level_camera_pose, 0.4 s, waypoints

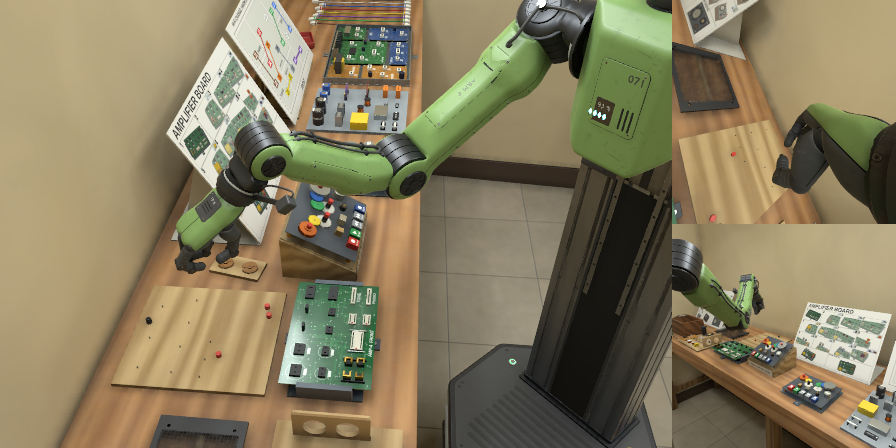R -216 711 751, -8 98 16, -87 1 -49, 8, tips 18 31 107, 18 63 108, 6 43 74, -10 40 66. Base. Camera 894, -1 64 77, 100 2 0
R446678438492598516413501451008t500500500i500500500m500500500r500500500 B500500500

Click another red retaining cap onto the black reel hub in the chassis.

R443714429490599514419501442007t499500500
